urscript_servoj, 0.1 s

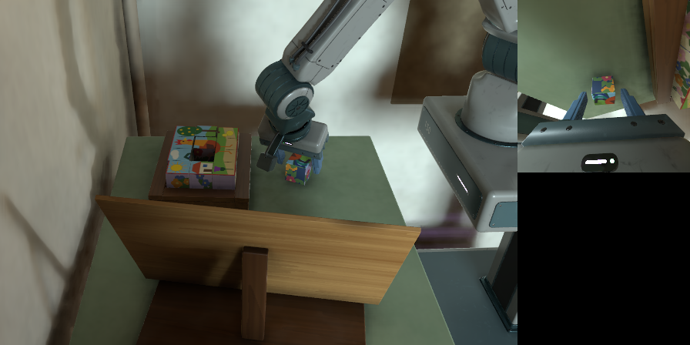R joints -36 39 -20 110 -9 54 -38, 466 72 40, -22 -42 -88, 89 -47 1, 62. Torso joints 401. Camera 614 897 612, -7 -81 -58, -100 7 3
servoj([-0.6264, 0.6856, -0.3543, 1.9116, -0.1530, 0.9382, -0.6645])
rq_move(112)
set_torso([0.401])

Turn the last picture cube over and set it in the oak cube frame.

servoj([-0.4602, 0.5310, -0.2573, 2.0752, -0.0325, 0.6683, -0.8307])
